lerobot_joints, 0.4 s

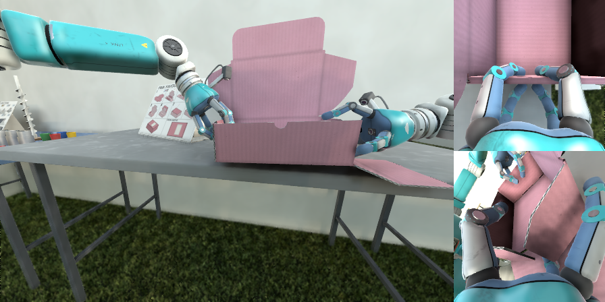R joints 50 52 -33 87 -46 62 -74, 525 -143 62, 0 97 -23, 4 -23 -97, 45, tips 0 -48 123, 87 0 114, 0 10 117, -89 0 112. L joints 89 53 -69 87 -62 64 -89, 538 89 67, -2 -59 -80, -71 -55 43, 22, tips 0 20 121, 17 0 120, 0 -15 117, -15 0 117. Torso joints 261. Base. Head 10 14. Camera 172 17 117, 95 17 -25, 18 -98 0
{"right_j1.pos": 50.1, "right_j2.pos": 51.7, "right_j3.pos": -33.3, "right_j4.pos": 87.2, "right_j5.pos": -46.0, "right_j6.pos": 61.7, "right_j7.pos": -73.7, "right_grip.pos": 36, "right_thumb_x.pos": 0.0, "right_thumb_y.pos": -48.1, "right_thumb_z.pos": 123.3, "right_index_x.pos": 87.1, "right_index_y.pos": 0.0, "right_index_z.pos": 114.0, "right_middle_x.pos": 0.0, "right_middle_y.pos": 10.4, "right_middle_z.pos": 117.4, "right_ring_x.pos": -89.4, "right_ring_y.pos": 0.0, "right_ring_z.pos": 112.0, "left_j1.pos": 89.0, "left_j2.pos": 52.8, "left_j3.pos": -69.4, "left_j4.pos": 86.8, "left_j5.pos": -62.4, "left_j6.pos": 64.3, "left_j7.pos": -88.8, "left_grip.pos": 17, "left_thumb_x.pos": 0.0, "left_thumb_y.pos": 20.2, "left_thumb_z.pos": 121.1, "left_index_x.pos": 17.2, "left_index_y.pos": 0.0, "left_index_z.pos": 120.5, "left_middle_x.pos": 0.0, "left_middle_y.pos": -14.8, "left_middle_z.pos": 116.7, "left_ring_x.pos": -15.0, "left_ring_y.pos": 0.0, "left_ring_z.pos": 116.6, "t1.pos": 261.3, "forward.pos": 0.0, "left.pos": 0.0, "turn_left.pos": 0.0, "pan.pos": 10.2, "tilt.pos": 14.4}

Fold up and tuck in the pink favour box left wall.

{"right_j1.pos": 49.1, "right_j2.pos": 50.7, "right_j3.pos": -33.3, "right_j4.pos": 86.2, "right_j5.pos": -45.9, "right_j6.pos": 62.1, "right_j7.pos": -75.2, "right_grip.pos": 34, "right_thumb_x.pos": 0.0, "right_thumb_y.pos": -48.0, "right_thumb_z.pos": 123.3, "right_index_x.pos": 86.2, "right_index_y.pos": 0.0, "right_index_z.pos": 114.4, "right_middle_x.pos": 0.0, "right_middle_y.pos": 7.1, "right_middle_z.pos": 116.3, "right_ring_x.pos": -89.0, "right_ring_y.pos": 0.0, "right_ring_z.pos": 112.7, "left_j1.pos": 84.0, "left_j2.pos": 53.9, "left_j3.pos": -64.5, "left_j4.pos": 86.7, "left_j5.pos": -56.3, "left_j6.pos": 61.2, "left_j7.pos": -95.8, "left_grip.pos": 5, "left_thumb_x.pos": 0.0, "left_thumb_y.pos": -5.2, "left_thumb_z.pos": 104.1, "left_index_x.pos": -16.0, "left_index_y.pos": 0.0, "left_index_z.pos": 92.9, "left_middle_x.pos": 0.0, "left_middle_y.pos": 18.7, "left_middle_z.pos": 94.4, "left_ring_x.pos": 18.7, "left_ring_y.pos": 0.0, "left_ring_z.pos": 94.4, "t1.pos": 261.3, "forward.pos": 0.0, "left.pos": 0.0, "turn_left.pos": 0.0, "pan.pos": 10.2, "tilt.pos": 14.4}
